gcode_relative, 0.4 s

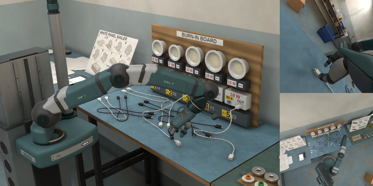R 430 376 44, -32 12 -94, -35 -93 0, 15, tips 15 26 124, 15 68 125, 6 44 74. Base. Camera 1307 -676 802, -67 64 -38, 71 70 -5

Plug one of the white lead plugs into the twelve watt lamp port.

G91 G1 X0.0 Y4.8 Z-26.0 A-0.1 B0.1 C0.5 S14.5
